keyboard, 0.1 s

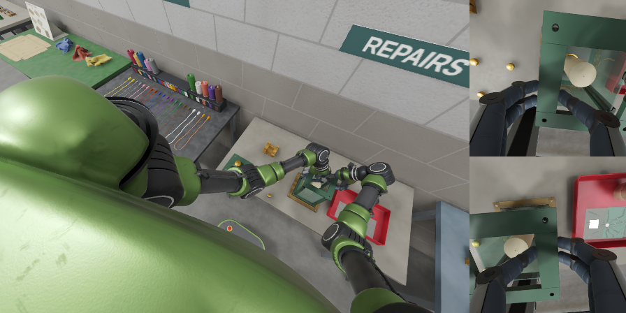R 532 816 273, 2 100 -2, 85 -3 -52, 22, tips 0 -20 144, 12 19 146, -12 19 146. L 408 815 307, -3 100 2, 85 3 -52, 22, tips 0 20 144, 12 -19 146, -12 -19 145. Base. Camera 1018, 0 88 48, 100 0 0

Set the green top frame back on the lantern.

R> f2 x15 L> f2 x15
